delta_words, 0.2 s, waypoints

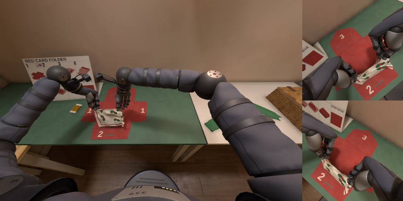R -182 449 341, -22 85 -48, -20 45 87, 0, tips 16 34 124, 22 47 125, 5 44 125, -12 47 121, -28 49 109. L -304 448 341, 16 87 -47, -15 -45 -88, 0, tips 14 -40 124, 23 -49 125, 3 -49 126, -12 -47 121, -28 -49 110. Base. Camera 580, 0 75 66, 100 0 0

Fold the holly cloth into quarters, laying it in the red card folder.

R right 1 down 23 away 27 tipaway 2t501517493i497489495m500497497r500501500l500501500 L right 2 down 24 away 26 tipaway 2 open 1t504472487i496517492m501508495r500500500l500500500 B500500500
